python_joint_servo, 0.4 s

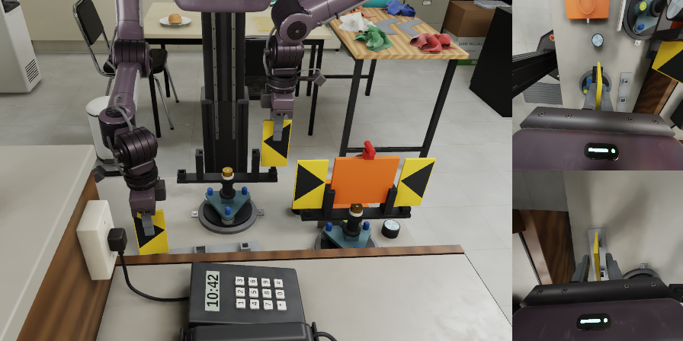R joints 12 2 -4 73 -33 -84 -59, 498 -176 120, 0 0 -100, -100 -9 0, 30. L joints 88 38 -117 122 -64 -16 80, 334 125 255, 1 -3 -100, 100 0 1, 5. Torso joints 930. Base. Camera 1193 -2 764, -81 7 -58, 7 100 3
right.servo_j([0.212, 0.040, -0.067, 1.277, -0.582, -1.469, -1.025])
right.gripper.move(0.030)
left.servo_j([1.542, 0.660, -2.047, 2.121, -1.122, -0.276, 1.402])
left.gripper.move(0.005)
torso.move(0.930)
base.move(0.000, 0.000, 0.000)

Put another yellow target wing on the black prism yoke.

right.gripper.move(0.000)
left.gripper.move(0.000)
